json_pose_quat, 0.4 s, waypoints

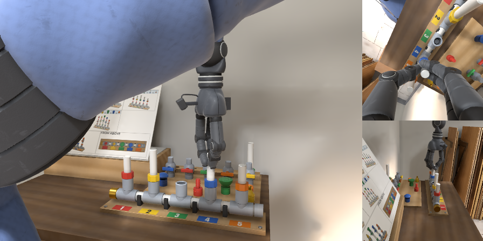R 585 -186 977, 1 -1 -100, 73 68 0, 0, tips 0 -13 175, 15 2 174, -15 16 178. Camera -35 -471 1168, 85 51 -14, 51 -86 -1
{"arm": {"position": [0.585, -0.186, 0.977], "rotation": [0.006, 0.398, 0.917, -0.002], "gripper": 0.000, "thumb": [0.000, -0.013, 0.175], "index": [0.015, 0.002, 0.174], "middle": [-0.015, 0.016, 0.178]}}

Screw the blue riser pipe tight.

{"arm": {"position": [0.588, -0.185, 0.980], "rotation": [0.003, 0.400, 0.916, 0.001], "gripper": 0.007, "thumb": [0.000, -0.017, 0.176], "index": [0.015, 0.007, 0.175], "middle": [-0.015, 0.020, 0.178]}}
